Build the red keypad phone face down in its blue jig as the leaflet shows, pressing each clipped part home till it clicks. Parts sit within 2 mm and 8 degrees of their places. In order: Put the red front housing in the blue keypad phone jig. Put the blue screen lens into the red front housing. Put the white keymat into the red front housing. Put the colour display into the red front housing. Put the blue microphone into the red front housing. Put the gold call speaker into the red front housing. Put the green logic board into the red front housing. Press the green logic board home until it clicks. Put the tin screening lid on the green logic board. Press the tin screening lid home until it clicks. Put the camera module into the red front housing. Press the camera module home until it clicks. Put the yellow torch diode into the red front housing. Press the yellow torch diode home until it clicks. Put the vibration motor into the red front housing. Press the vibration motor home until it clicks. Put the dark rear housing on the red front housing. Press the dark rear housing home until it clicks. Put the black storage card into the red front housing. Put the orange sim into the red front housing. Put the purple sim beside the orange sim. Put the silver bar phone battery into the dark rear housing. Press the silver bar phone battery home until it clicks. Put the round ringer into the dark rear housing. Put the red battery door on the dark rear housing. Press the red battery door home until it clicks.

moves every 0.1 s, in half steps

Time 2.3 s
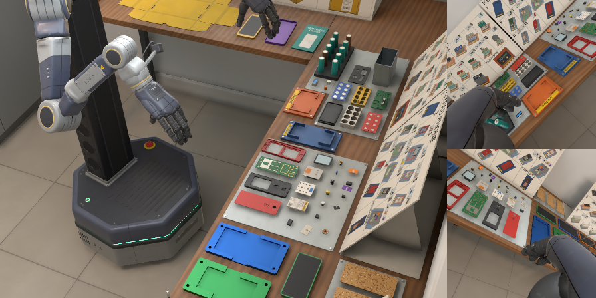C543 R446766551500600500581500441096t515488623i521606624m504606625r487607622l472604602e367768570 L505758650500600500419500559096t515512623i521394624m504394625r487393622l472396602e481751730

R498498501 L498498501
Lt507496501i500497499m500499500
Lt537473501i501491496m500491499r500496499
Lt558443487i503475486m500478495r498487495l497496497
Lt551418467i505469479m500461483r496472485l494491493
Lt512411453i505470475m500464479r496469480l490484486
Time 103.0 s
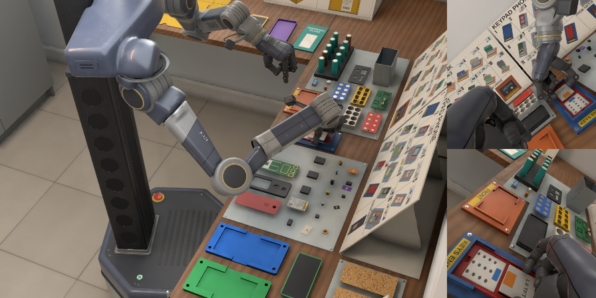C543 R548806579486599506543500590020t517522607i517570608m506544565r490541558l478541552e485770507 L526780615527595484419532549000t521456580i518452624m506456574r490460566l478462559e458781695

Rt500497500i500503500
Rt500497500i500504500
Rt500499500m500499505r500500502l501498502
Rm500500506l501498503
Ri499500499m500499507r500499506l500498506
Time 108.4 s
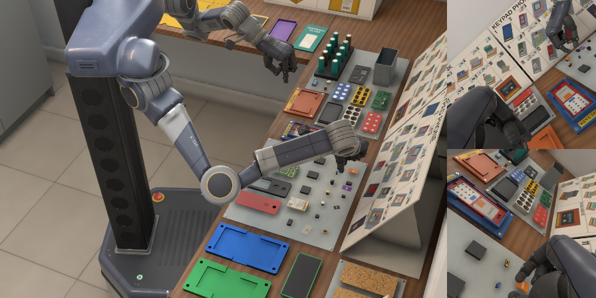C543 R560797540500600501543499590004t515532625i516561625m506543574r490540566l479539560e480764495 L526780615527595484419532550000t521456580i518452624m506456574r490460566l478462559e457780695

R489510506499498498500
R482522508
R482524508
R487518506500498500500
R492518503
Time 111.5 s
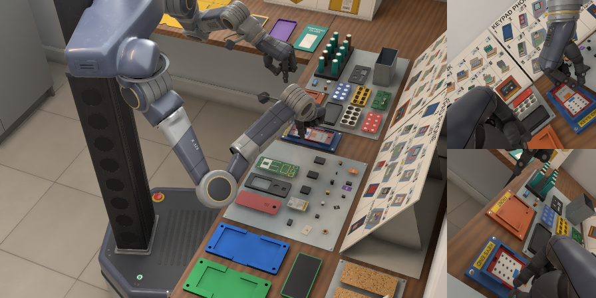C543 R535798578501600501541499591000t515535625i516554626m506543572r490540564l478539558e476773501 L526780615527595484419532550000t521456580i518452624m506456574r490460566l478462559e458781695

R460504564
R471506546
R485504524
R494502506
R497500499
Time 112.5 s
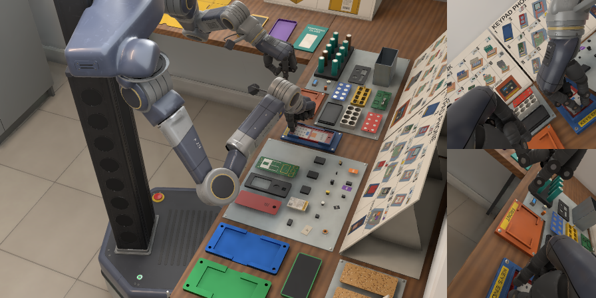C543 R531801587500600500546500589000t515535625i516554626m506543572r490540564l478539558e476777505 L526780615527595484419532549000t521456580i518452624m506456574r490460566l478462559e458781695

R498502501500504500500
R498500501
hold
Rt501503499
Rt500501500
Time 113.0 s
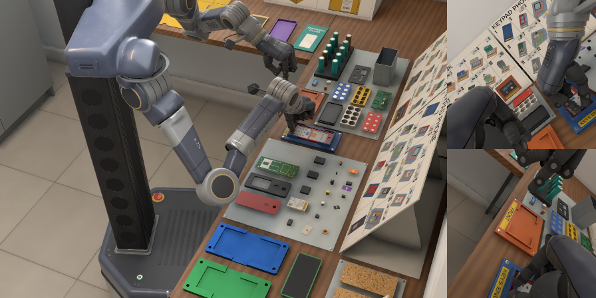C543 R531801587500600500547500588000t515534625i516554626m506543572r490540564l478539558e476777506 L526780615527595484419532549000t521456580i518452624m506456574r490460566l478462559e458781695

Rt500499500i500501500
Rt500498500i500503501
Rt500498500i499505501
Rt500497500i499507501
Rt500497499i499508499m500500501r500500501l500500501
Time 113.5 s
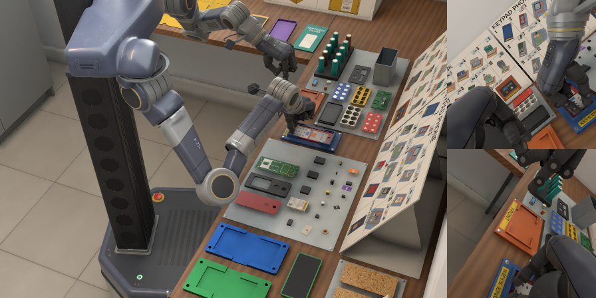C543 R531801587500600500547500588004t515530625i516555627m506543572r490540564l478539558e476777506 L526780615527595484419532549000t521456580i518452624m506456574r490460566l478462559e458781695

Ri499507499m500500502r500500502
Rt501500499i500504498
Rt501503500l501500501
Rt500504500
hold
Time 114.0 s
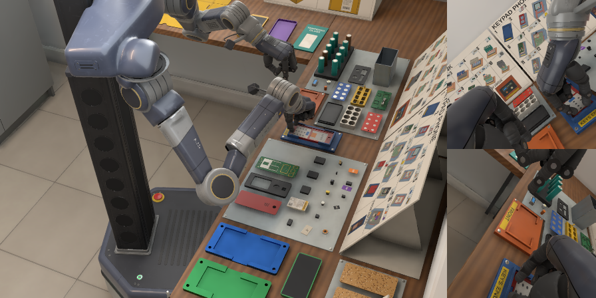C543 R531801587500600500547500588005t515532624i516561625m506543574r490540566l479539559e476777506 L526780615527595484419532550000t521456580i518452624m506456574r490460566l478462559e458781695

hold
hold
R499490498
R501480496
R508480491
R514484485
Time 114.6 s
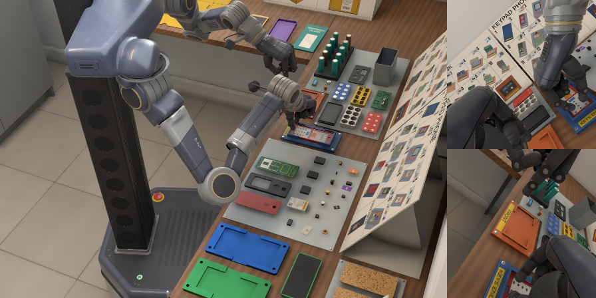C543 R531798586500600500547500588004t515533624i516561625m506543574r490540566l479539559e478776505 L526780615527595484419532549000t521456580i518452624m506456574r490460566l478462559e458781695

R519488481
R521492480e507486489
R513496487
hold
hold
Rt500499500i499502501
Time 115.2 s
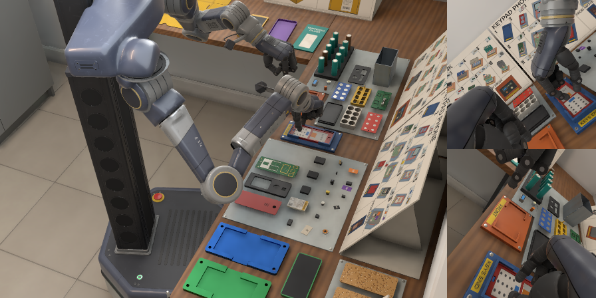C543 R536797583500600500547500588004t515533624i516561625m506543574r490540566l479539559e479773503 L526780615527595484419532549000t521456580i518452624m506456574r490460566l478462559e458781695

Rt500489502i499513503
Rt500474502i499529502
Rt500462500i499538499
Rt500465497i500532496
hold
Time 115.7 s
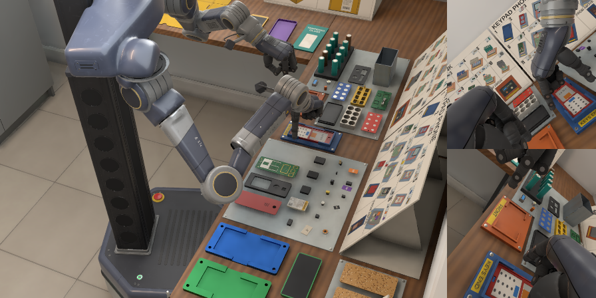C543 R535797583500600500547500588064t515494625i514602625m506543574r490540566l479539559e479773503 L526780615527595484419532549000t521456580i518452624m506456574r490460566l478462559e458781695

Ri501507498
hold
hold
R507500489501498502500t500508501i500492501
R516500478501494502500t500511501i500489501
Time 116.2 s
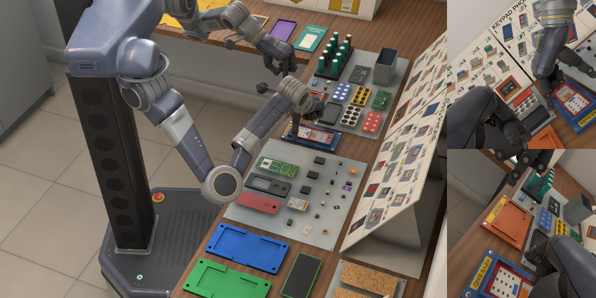C543 R537797581499600500546500589064t515492624i515600625m506543574r490540566l479539559e479773503 L526780615527595484419532549000t521456580i518452624m506456574r490460566l478462559e458781695

R521500474501494502500t500514501i500488501
R521500474503496503500t500511496i500492499
R521500474503496503500t500511490i500490490
R521500474501494502500t501513483i500488484
R519500477501494502500i501489484
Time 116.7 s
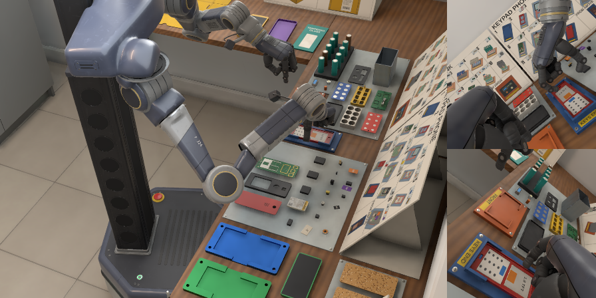C543 R543797574497600502542500591034t516513612i515580614m506543574r490540566l479539559e480771502 L526780615527595484419532549000t521456580i518452624m506456574r490460566l478462559e458781695

R519502477501494504500t501511491i501491490
R521500474501494504500t501511497i502490497
R521500474501496502500t501510499i501490499
R519500477501496502500t501509499
R521500476501494502500i500495500
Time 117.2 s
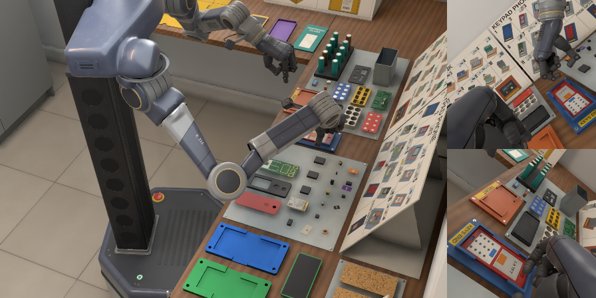C543 R549798568494600503537500593013t517527607i517567608m506543574r490540566l479539559e482768502 L526780615527595484419532549000t521456580i518452624m506456574r490460566l478462559e458781695

R521500474501494504500t500498500i500499500
R521502474501496504500t500496500i501496499m500500499r500500499l500500499
R519500477501496502500t500500501i500498500m500500501r500500501l500500501
R519500477503494501500t500503500i500498500r500500501
R521500474501494502500t500504500m500500501r500500501l500500501
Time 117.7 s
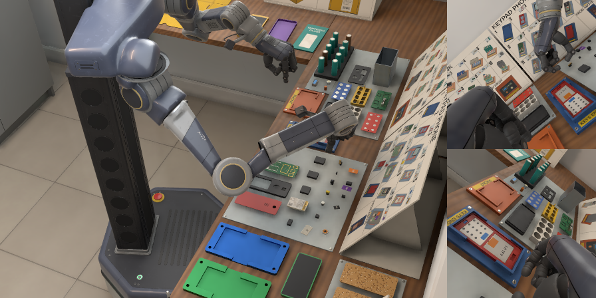C543 R555798561491599504532499595011t517528607i518564608m506543574r490540567l479539560e486765502 L526780615527595484419532549000t521456580i518452624m506456574r490460566l478462559e458781695

R521500474501496502500t500502498i500497499m500500499r500500499l500500499
R519500477501496502500t500502500i500499500m500501500r500500499l500500499
R519500475501494504500t500501499i500498499m500500499e518476504
R521502474501494504500t500500501i500501501m500500501e521474506
R521502476501494504500
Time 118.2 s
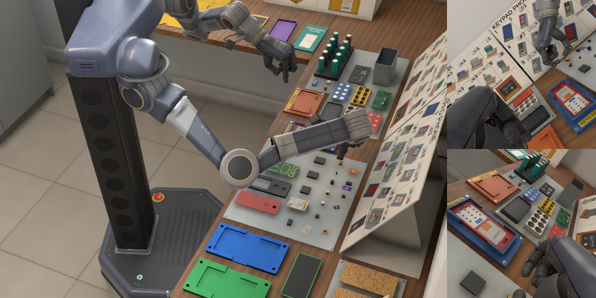C543 R561799554487599504527499596008t517530606i518563608m507543574r490540566l479539559e490760503 L526780615528595484419532549000t521456580i518452624m506456574r490460566l478462559e457780695

R518506477
R516508480
R508506487
R503502495
hold
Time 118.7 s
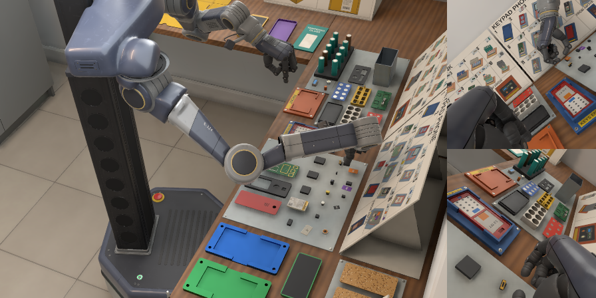C543 R564800550486599504526499596009t517530607i518564608m506543575r490540566l479539559e493757505 L526780615527595484419532550000t521456580i518452624m506456574r490460566l478462559e457780695

R498498501
R496500501
R488510502
R482522504
R482524504
R484520503
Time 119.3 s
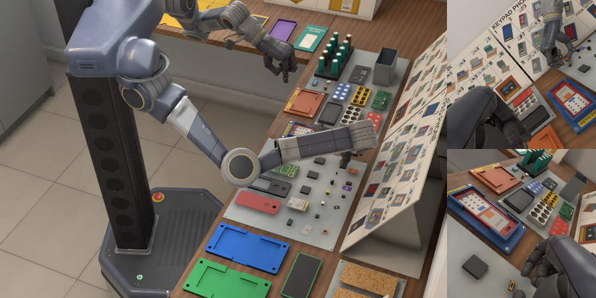C543 R561804551486599504526499596009t517530607i518564608m506543575r490540566l479539559e491761504 L526780615527595484419532550000t521456580i518452624m506456574r490460566l478462559e457780695

R491516503
R496514501
R498508501
hold
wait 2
Rt500505500i500495500
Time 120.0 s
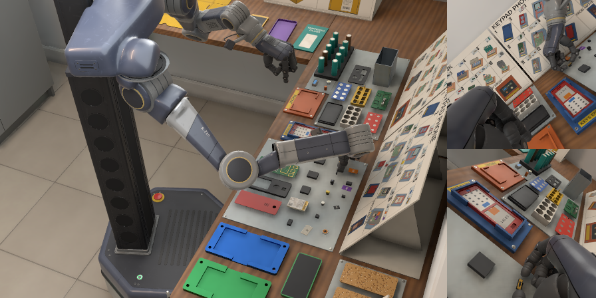C543 R560807551486599504526499596009t517530607i518564608m506543575r490540566l479539559e489762505 L526780615527595484419532550000t521456580i518452624m506456574r490460566l478462559e457780695

hold
Ri500494500
Ri501494500
Rt500497499i500499499
Rt501500498i501498498m500500498r500500499l500500499
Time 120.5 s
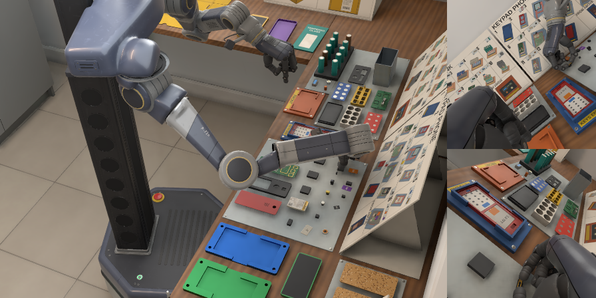C543 R560807551486599504526499596002t517533607i518558609m507543575r490540566l479539559e490762505 L526780615527595484419532550000t521456580i518452624m506456574r490460566l478462559e457780695

Ri500499498m500500497r500500497l500500498
Rt500502499i500497499m500500497l501500497
Rm500500497r500500497
Rm500500497r500501498l500501498
hold
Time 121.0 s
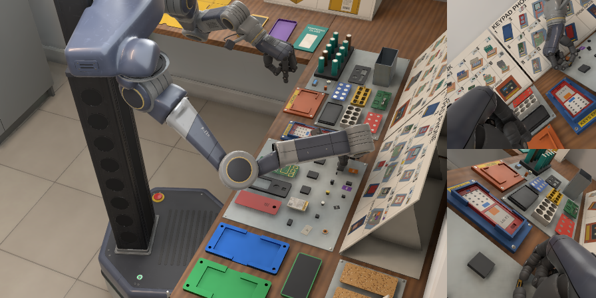C543 R560807551486599504526499596002t518533606i518558608m507543570r490540562l479539556e490762505 L526780615527595484419532550000t521456580i518452624m506456574r490460566l478462559e457780695

R498494501m500500498r500501499
R498486501
R497476505
R496468512
R491472530500506500500
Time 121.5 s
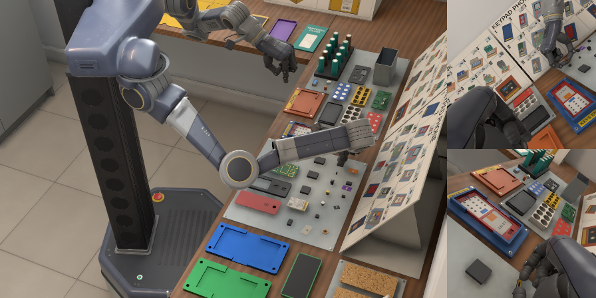C543 R560803553487599504526499596002t518533606i518558608m507543568r490541561l478540555e490761504 L526780615527595484419532550000t521456580i518452624m506456574r490460566l478462559e457780695

R486486560500516500500e492512501
R482498578500524500500e489520504
R480502585502526499500e491522511
R483506573502520499500
R486514553500512500500
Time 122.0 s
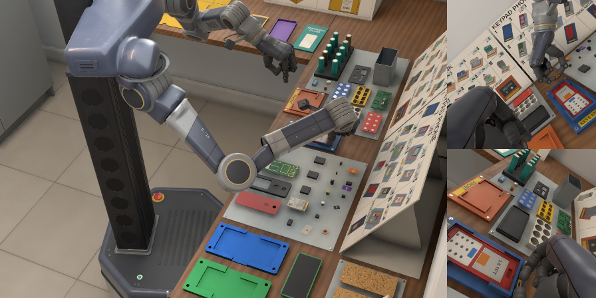C543 R556802572487599507544499590002t518533606i518558608m507543568r490541561l478540555e488766506 L526780615527595484419532550000t521456580i518452624m506456574r490460566l478462559e457780695

R492514532499506498500
hold
hold
R497498499
hold
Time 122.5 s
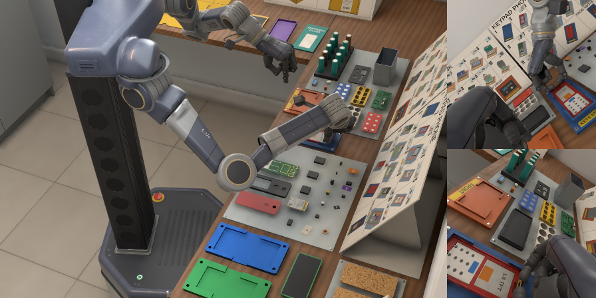C543 R555804576488599507546499589002t518533606i518558608m507543568r490541561l478540555e488767507 L526780615527595484419532549000t521456580i518452624m506456574r490460566l478462559e457780695

R497502499502504499500
R499508498502506499500
R500510500500506500500
hold
hold
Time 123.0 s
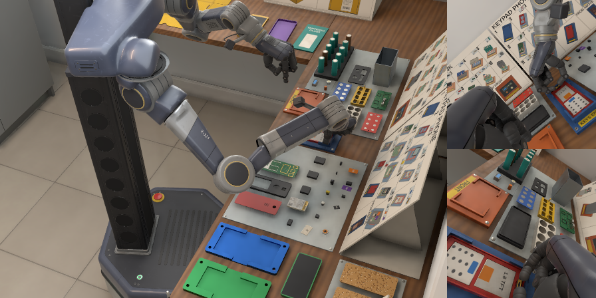C543 R555806576489599508550499587002t518533606i518558608m507543568r490541561l478540555e486769508 L526780615527595484419532549000t521456580i518452624m506456574r490460566l478462559e457780695

hold
R499498496
R500496494
R499498496
R497500503
hold
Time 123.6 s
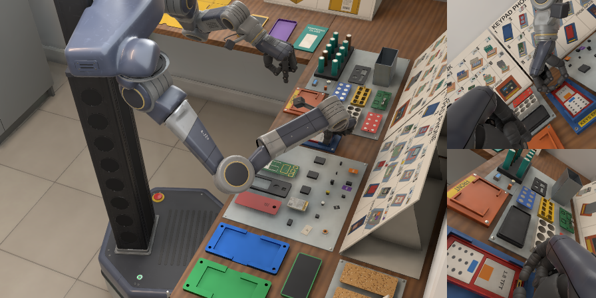C543 R555806576489599508550499587002t518533606i518558608m507543568r490541561l478540555e486769507 L526780615527595484419532550000t521456580i518452624m506456574r490460566l478462559e457780695

hold
hold
Rt500501500i501498499
Rt501500500i500499500
Rt500498500i500502500
Rt500497500i499503500
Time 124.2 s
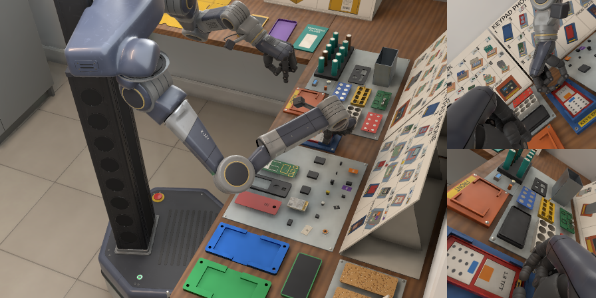C543 R555806576489599508550499587003t518533606i518558608m507543568r490541561l478540555e486769508 L526780615527595484419532549000t521456580i518452624m506456574r490460566l478462559e457780695

Rt499496500i499505500
Rt499499500i499505500m500500502r500500502l500500502
Rr500499503l501499503
Rt500501500m500500505
Rr500500502l501499502
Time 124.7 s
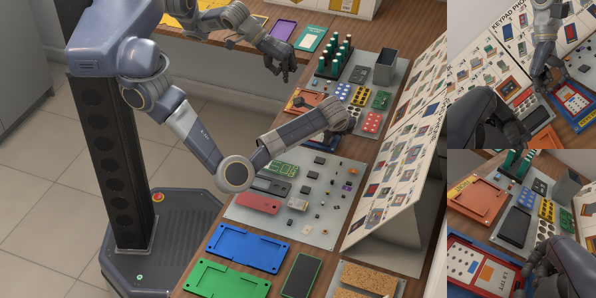C543 R555806576489599508550499587008t517530606i518564608m507543571r490540564l479539558e486769508 L526780615527595484419532549000t521456580i518452624m506456574r490460566l478462559e457780695

Rr500500502
Rl500500501
Rl500500501
hold
R499494498m500500501
R499482498
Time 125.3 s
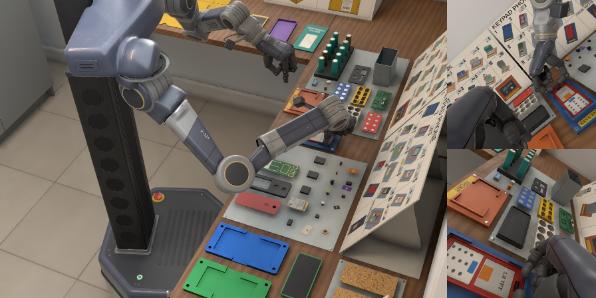C543 R555805576489599508550499587008t517530606i518564608m507543574r490540566l479539560e486769507 L526780615527595484419532549000t521456580i518452624m506456574r490460566l478462559e457780695

R504474494
R513470487
R518470483
R519472481
R514480485
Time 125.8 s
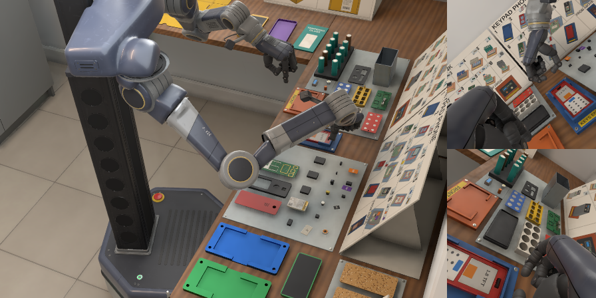C543 R560797572489599508550499587008t517530606i518564608m507543574r490540566l479539560e489764507 L526780615527595484419532549000t521456580i518452624m506456574r490460566l478462559e457780695

R506490492
hold
hold
R489498487t500496500i500504499
R479496469500498500500t499488501i499512499
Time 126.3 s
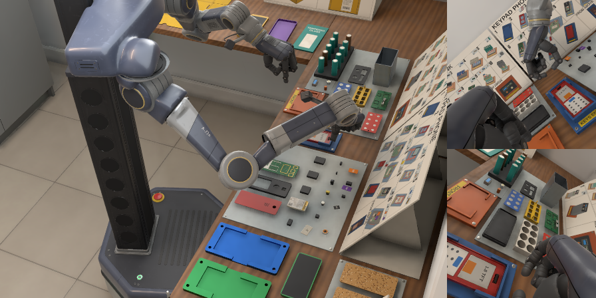C543 R559797569489599508549499587011t517529606i517566608m507543574r490540566l479539560e489764506 L526780615527595484419532549000t521456580i518452624m506456574r490460566l478462559e457780695

R466494450t498487501i498513499e469508466
R455494437500496500500t498489502e459510459 L501500497
R450494426500494500500t499495500i499504500e452512459 L511504484499500504500
R447492423501494502500e449512460 L523510469501498508500
R447494419501494502500 L540520449503496514500
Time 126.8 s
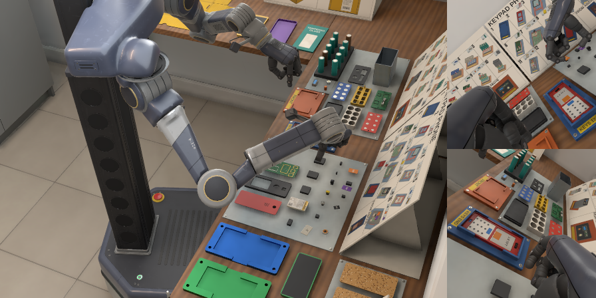C543 R547795551489599508546498589029t515516607i516578607m507543574r490540566l479539560e477767495 L530782611523596484417528549000t521456580i518453624m506456574r490460566l478462559e464781692

R447494419 L553526431502494518500
R449492424498496501500 L559528419503492520500
R454492431498494501500 L562528416503492520500
R463494447 L563526417501492521500e596464434
R473496465501496502500 L560526421500494519500e581462434
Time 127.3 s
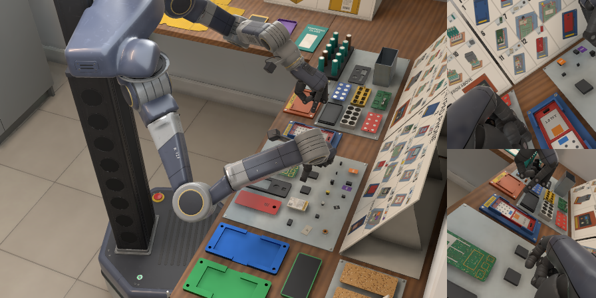C543 R535794533489599507542499591029t515516607i516578607m507543574r490540566l479539560e464770489 L546790589504599488410509544000t521456580i518452624m506456574r490460566l478462559e493776675

R486498484 L550526435501494515500e559470442
R494498496 L539524453500494513500
R498498501 L524524471
L511528484
L506530492499500498500
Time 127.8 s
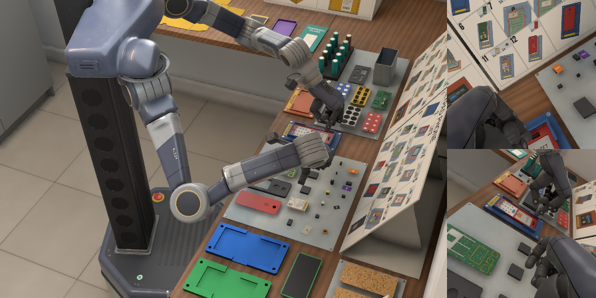C543 R534793531488599507541499591029t515516607i516578607m507543574r490540566l479539560e462770488 L553798578496599488409501541000t521456580i518452624m506456574r490460566l478462559e502772664

L504528494
L501518497
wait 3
L498498501
hold
R499498503
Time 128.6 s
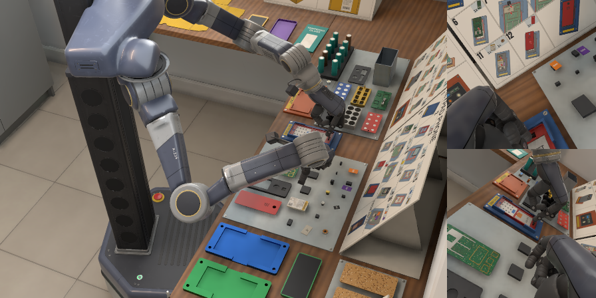C543 R534793531488599507542499591029t515516607i516578607m507543574r490540566l479539560e462770488 L554801577497599488409502541000t521456580i518452624m506456574r490460566l478462559e501773664

hold
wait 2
L497502503
L497504503
L498506501
L498504501
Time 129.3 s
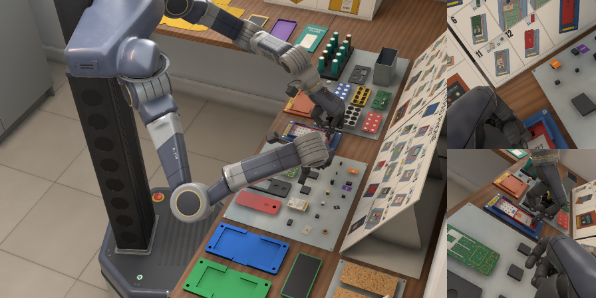C543 R534793532488599507542499591029t515516607i516578607m507543574r490540566l479539560e463770488 L554802577497599488409502541000t521456580i518452624m506456574r490460566l478462559e500774664

hold
hold
L499500503
hold
L498500501
hold
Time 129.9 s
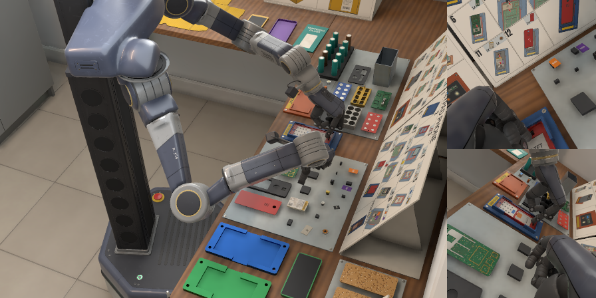C543 R534793532488599507542499591029t515516607i516578607m507543574r490540566l479539560e463770488 L554802577497599488409502541000t521456580i518452624m506456574r490460566l478462559e500774664

hold
hold
hold
hold
hold
L499496503
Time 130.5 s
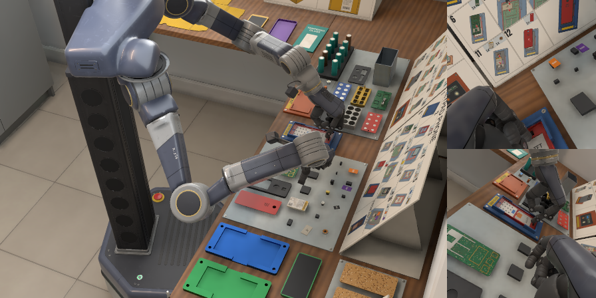C543 R534793532488599507542499591029t515516607i516578607m507543574r490540566l479539560e463770488 L554802577497599488409502541000t521456580i518452624m506456574r490460566l478462559e500774664

L501492502
hold
L502498499
L500502500
L498502501
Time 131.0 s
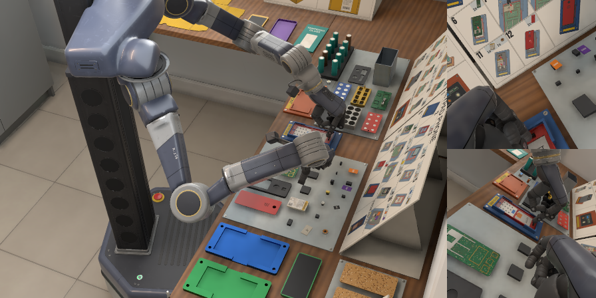C543 R534793532488599507542499591029t515516607i516578607m507543574r490540566l479539560e463770488 L554802577497599488409502541000t521456580i518452624m506456574r490460566l478462559e501773664

L498502501
hold
hold
hold
Li499499500
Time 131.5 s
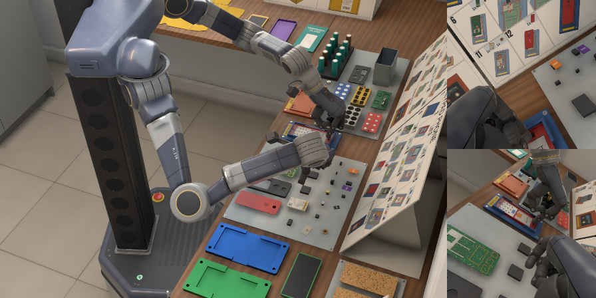C543 R534793532488599507542499591029t515516607i516578607m507543574r490540566l479539560e463770488 L554802577497599488409502541000t521456580i518453624m506456574r490460566l478462559e501774663

hold
L497500503
Li500501500
L495500504i499500500
Li500501500
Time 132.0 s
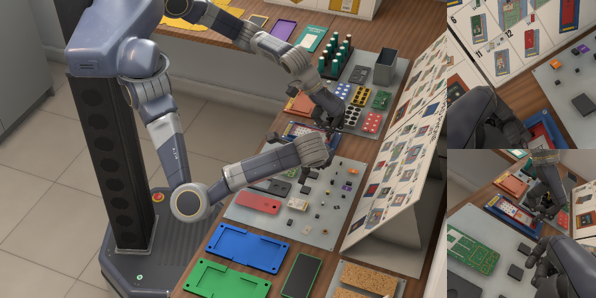C543 R534793532488599507542499591029t515516607i516578607m507543574r490540566l479539560e463770488 L554802577497599488409502541000t521456580i517453624m506456574r490460566l478462559e500774664

L496502501i500499500
L496500501
hold
L495498504
L495500504i500498501
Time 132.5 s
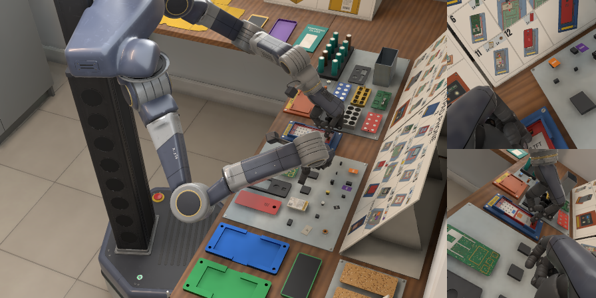C543 R534793532488599507542499591029t515516607i516578607m507543574r490540566l479539560e463770488 L553802578497599488409502541000t521456580i518454624m506456574r490460566l478462559e500774664

hold
hold
L498496501
hold
L498496501
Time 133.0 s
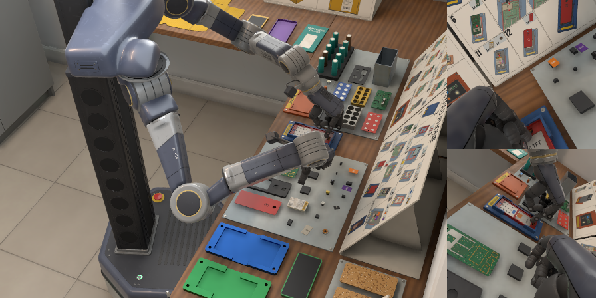C543 R534793532488599507542499591029t515516607i516578607m507543574r490540566l479539560e463770488 L553802578497599488409502541000t521456580i518452625m506456574r490460566l478462559e500774664

hold
L500500500
hold
L501500502
L501500502
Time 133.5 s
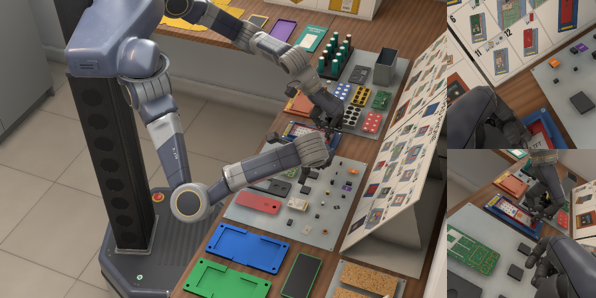C543 R534793532488599507542499591029t515516607i516578607m507543574r490540566l479539560e463770488 L553802578497599488409502541000t521456580i518452625m506456574r490460566l478462559e500774664

L500502500
hold
L498500501
Li499499500
hold
